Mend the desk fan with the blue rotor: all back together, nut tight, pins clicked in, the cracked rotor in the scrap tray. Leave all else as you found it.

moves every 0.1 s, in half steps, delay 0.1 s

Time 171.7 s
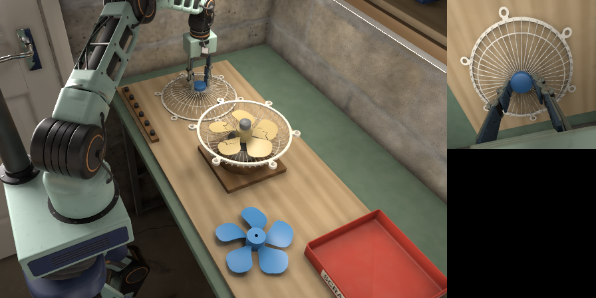C545 R485710546500600500412500453046e447607473

hold
hold
R500504500
R500506500
hold
hold
hold
R500506500500500500520
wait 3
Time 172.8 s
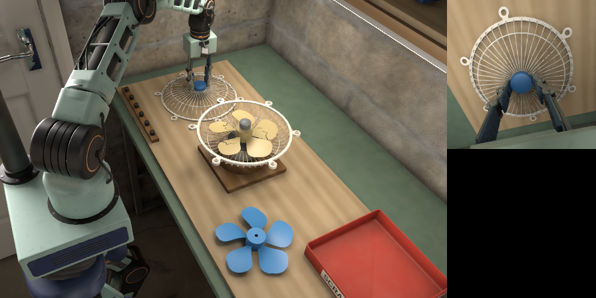C545 R485711546500600500412500453051e448607473

hold
hold
R500496500
R500482498e490492498
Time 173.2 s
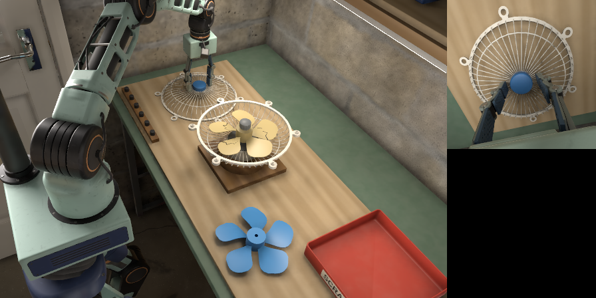C545 R485711546500600500412500453066e447607473

R502462496500504500500e488480494
R506434486500518500500e490460484
R514412474500534500480e492444472
R522410452500542500500
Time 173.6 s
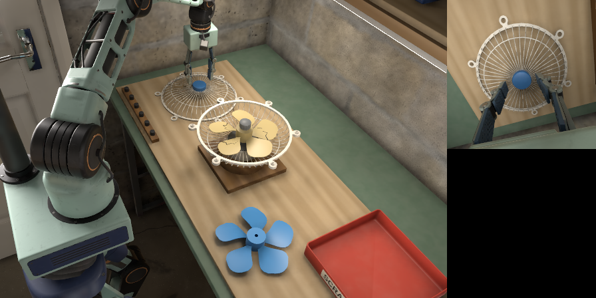C545 R486701544500600500408500461066e445603472

R529420436500544500500
R537436422498546500500
R541450414498546500500
R545460408498546500500
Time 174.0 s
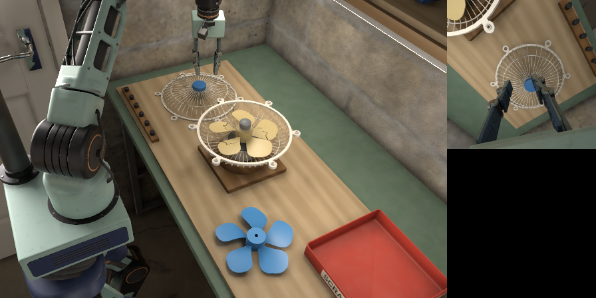C545 R493685529500600501400500494046e443588462

R545468404498546502500
R545478404498544502500
R547482402498544500500
R547486402498546500500
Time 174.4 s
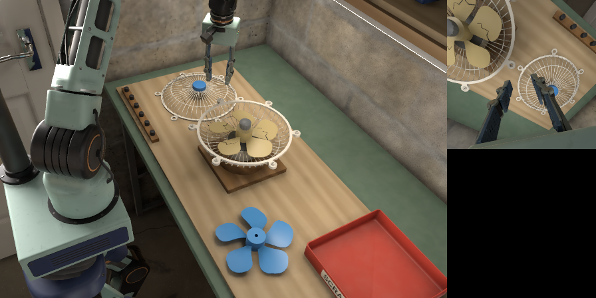C545 R502678508500600501404500528046e443576452

R547490402498546500500
R549494400498544500500
R547496400498544500500
R547502406498544500500
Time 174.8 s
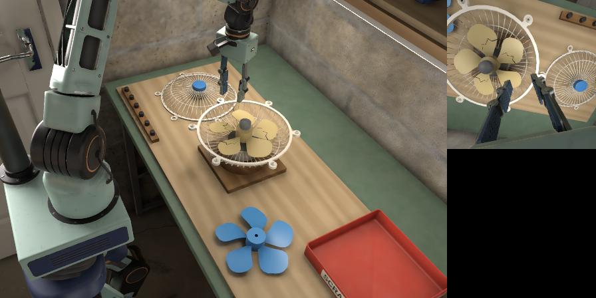C545 R512676486500600501419499558046e444570443

R543506412498542500500
R531512434498530500500
R520516458498518500500
R510514482498508500500
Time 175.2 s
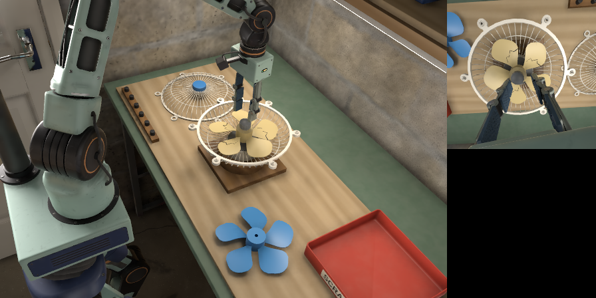C545 R520678469500600501437499578046e447567439

hold
hold
hold
hold
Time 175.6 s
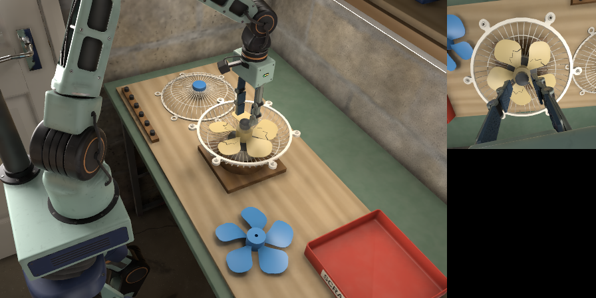C545 R520679468500600500439500579046e448568439

R498514500
R496526500
R498532502
R500530502
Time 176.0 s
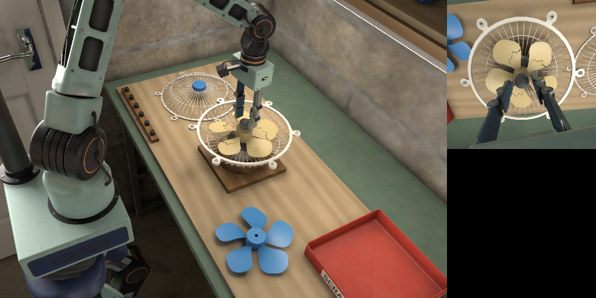C545 R520683468500600500439500579046e448569440

R500518500
R500506500
hold
R500500500500500500460
R500500500500500500460
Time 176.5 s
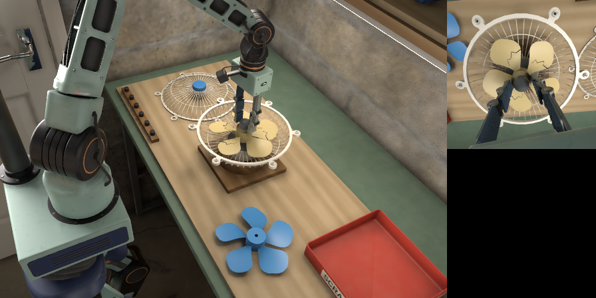C545 R520686468500600500439500579046e450570442

R500500500500500500460
R500500500500500500465
hold
hold
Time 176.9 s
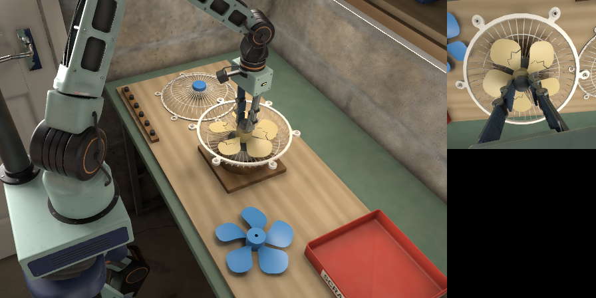C545 R520686468500600500439500579031e450570442

hold
hold
R500500500500484500500
R500500500500462500500
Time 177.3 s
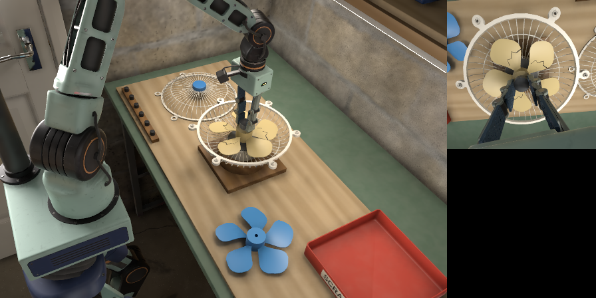C545 R520686468500600500438500578030e450570442

R500500500500436500500
R500498500502414498500
R500498500502398498500
R500498500500390500500
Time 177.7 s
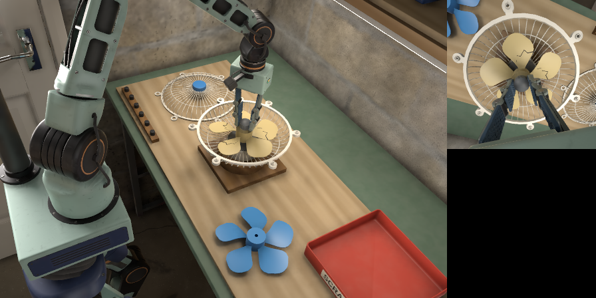C545 R520686468500600500407500537030e452569438

R500498500500386500500
R500498500500384500500
R498498500500384500500
R498498500502386500500
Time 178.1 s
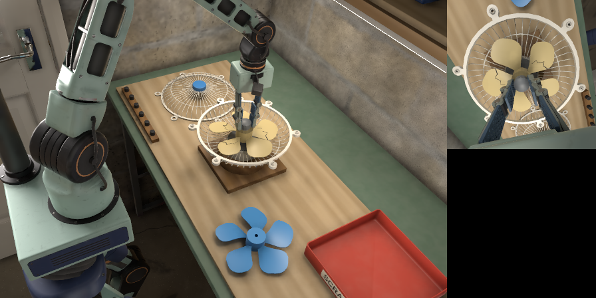C545 R520686468500600500411500453030e456567433

R498498500502386500500
R498498500502384500500
R498498500502386500500
R498498500502386500500
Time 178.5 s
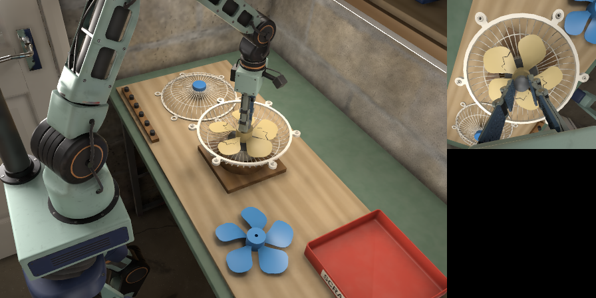C545 R520686468500600500477500403030e459566428

R498498500502386500500
R498498500502384500500
R498498498502384500500
R498498498502384500500
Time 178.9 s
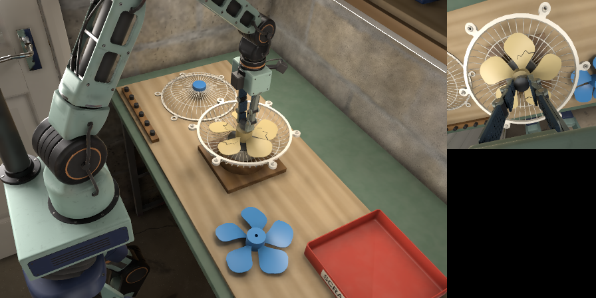C545 R520686468500600500559500419030e463566424

R498498498502384500500
R500498498500384500500
R500498498500384500500
R500498498500386500500
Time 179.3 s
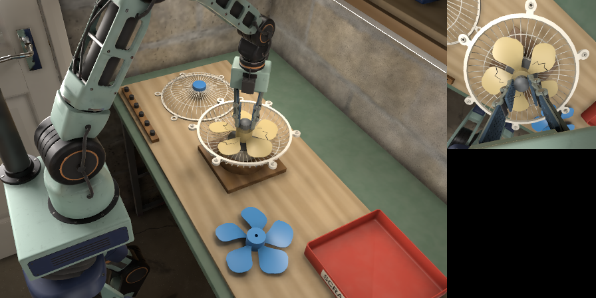C545 R520686468500600500600500493030e466566420

R500498498500386500500
R500498498500384500500
R500498498500384500500
R500498498500384500500
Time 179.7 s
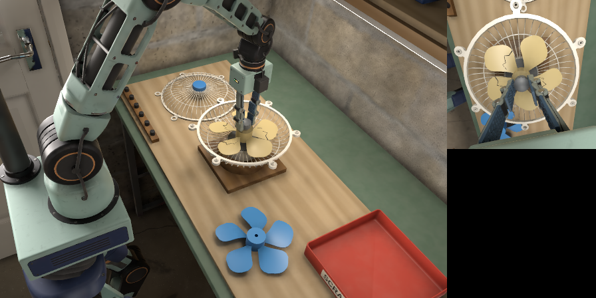C545 R520686468500600500571500571030e470566415

R500498498500384500500
R500498498500384500500e514504484
R500498498500384500500
R500498500500388498500
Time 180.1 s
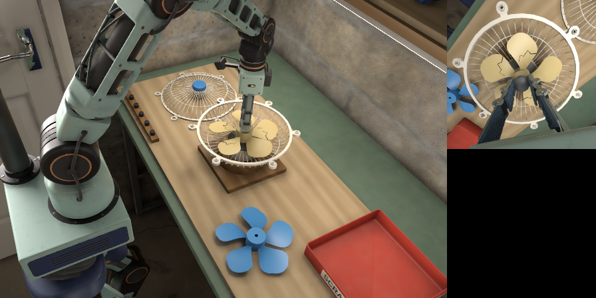C545 R520686468500600500503500600030e474567411

R500498500500396500500
R500498500500408500500
R500498500500444500500e516506482
R500498500500480500500
